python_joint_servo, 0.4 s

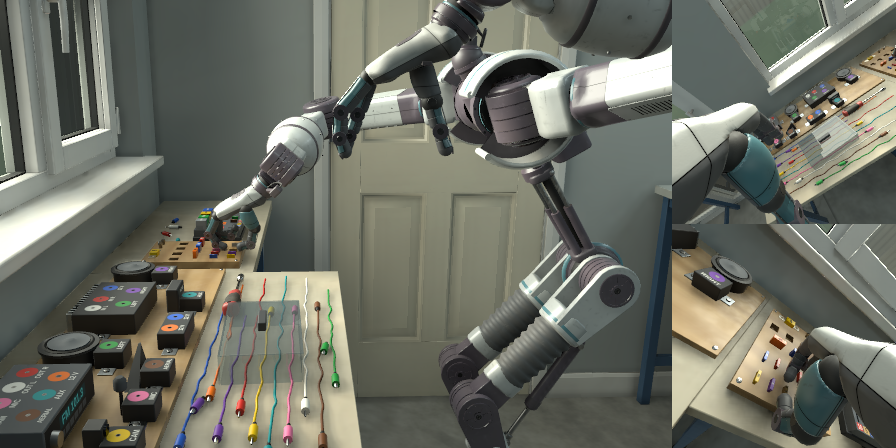R joints 111 36 -98 116 36 -84 88, 705 -40 23, 5 -9 -99, 100 -3 6, 9, tips 24 37 133, 26 79 135, 9 54 93. L joints 102 131 -53 128 112 -63 3, 362 582 369, 0 0 -100, -100 0 0, 119, tips 22 14 152, 30 -130 154, 6 -130 154. Torso joints 388. Base. Camera 445 1503 487, 0 -97 -25, -100 0 0
right.servo_j([1.932, 0.627, -1.709, 2.031, 0.621, -1.459, 1.532])
right.gripper.move(0.009)
right.move_thumb(0.024, 0.037, 0.133)
right.move_index(0.026, 0.079, 0.135)
right.move_middle(0.009, 0.054, 0.093)
left.servo_j([1.777, 2.285, -0.927, 2.228, 1.957, -1.092, 0.049])
left.gripper.move(0.119)
left.move_thumb(0.022, 0.014, 0.152)
left.move_index(0.030, -0.130, 0.154)
left.move_middle(0.006, -0.130, 0.154)
torso.move(0.388)
base.move(0.000, 0.000, 0.000)

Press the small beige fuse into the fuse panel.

right.servo_j([1.933, 0.632, -1.708, 2.033, 0.622, -1.458, 1.530])
right.gripper.move(0.003)
right.move_thumb(0.024, 0.041, 0.133)
right.move_index(0.026, 0.074, 0.135)
right.move_middle(0.009, 0.054, 0.092)
